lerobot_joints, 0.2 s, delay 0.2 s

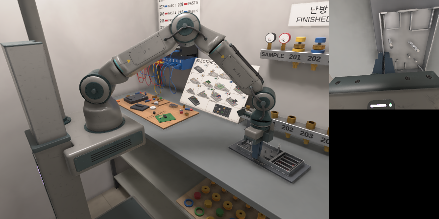R joints 37 56 -20 83 23 44 -150, 443 -462 30, 0 -2 -100, 100 -10 0, 3. Torso joints 542. Base. Camera -220 -750 511, 57 72 -40, 77 -64 -5
{"j1.pos": 37.4, "j2.pos": 55.7, "j3.pos": -20.0, "j4.pos": 83.4, "j5.pos": 23.1, "j6.pos": 43.9, "j7.pos": -150.1, "grip.pos": 3, "t1.pos": 542.3, "forward.pos": 0.0, "left.pos": 0.0, "turn_left.pos": 0.0}

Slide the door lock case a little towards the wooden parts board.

{"j1.pos": 37.7, "j2.pos": 54.3, "j3.pos": -19.4, "j4.pos": 86.1, "j5.pos": 23.4, "j6.pos": 43.7, "j7.pos": -150.9, "grip.pos": 0, "t1.pos": 542.6, "forward.pos": 0.0, "left.pos": 0.0, "turn_left.pos": 0.0}
